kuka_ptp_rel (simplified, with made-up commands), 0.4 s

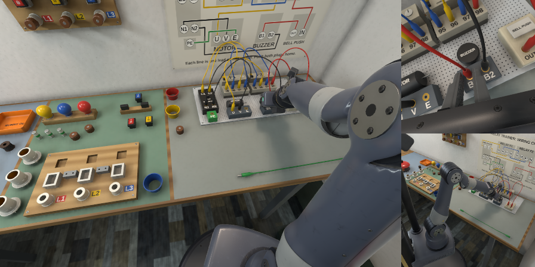R joints -9 26 94 17 21 -23, 600 110 57, 61 20 -76, 31 -95 0, 17. Torso joints 327. Base. Head 20 52. Camera 12 179 545, 58 21 -79, 34 -94 0

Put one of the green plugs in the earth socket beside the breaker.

PTP_REL {A1 0.14, A2 -3.79, A3 0.84, A4 -2.39, A5 3.07, A6 2.56}
